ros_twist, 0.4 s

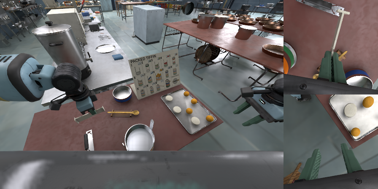R 310 -400 246, 0 0 -100, 100 4 0, 42. L 371 235 191, 1 1 -100, 86 51 1, 2. Base. Head 0 49. Camera 130 0 589, 66 0 -75, 0 -100 0

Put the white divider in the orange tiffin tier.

right_twist: {linear: {x: 0.000, y: 0.000, z: 0.000}, angular: {x: 0.00, y: 0.00, z: 0.00}}
right_gripper: {position: 0.042}
left_twist: {linear: {x: -0.092, y: -0.245, z: 0.083}, angular: {x: -0.01, y: 0.00, z: 0.14}}
left_gripper: {position: 0.000}
cmd_vel: {linear: {x: 0.000, y: 0.000}, angular: {z: 0.000}}
head: {pan: 0.00, tilt: 0.00}
